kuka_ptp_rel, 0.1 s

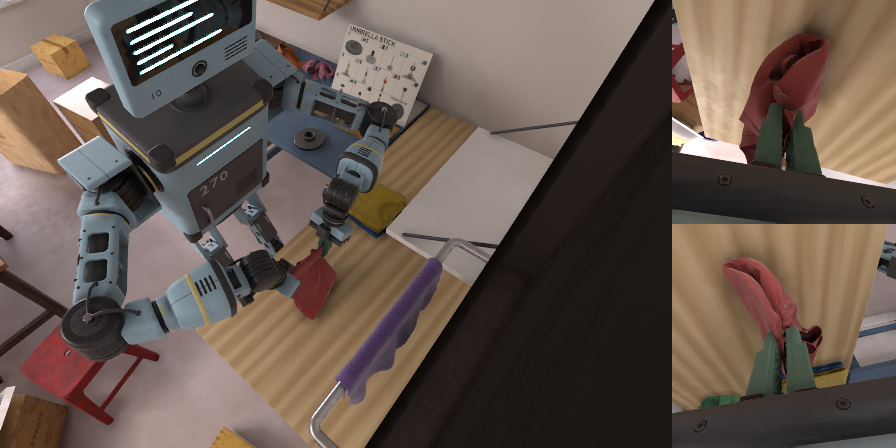R joints 105 41 -100 114 -83 62 -23, 397 -94 960, -10 36 -93, -99 -6 8, 7. L joints 86 34 -80 112 -98 74 -13, 394 43 941, -7 -37 -93, 100 1 -8, 6. Torso joints 478. Base. Camera 809 -341 1854, -40 43 -81, 77 64 -4

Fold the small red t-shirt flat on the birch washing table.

R: PTP_REL {A1 0.69, A2 0.17, A3 0.55, A4 0.14, A5 -0.05, A6 0.16, A7 0.75}
R: GRIP(6.9)
L: PTP_REL {A1 0.79, A2 -0.06, A3 0.59, A4 -0.30, A5 0.58, A6 0.57, A7 -0.25}
L: GRIP(0.0)
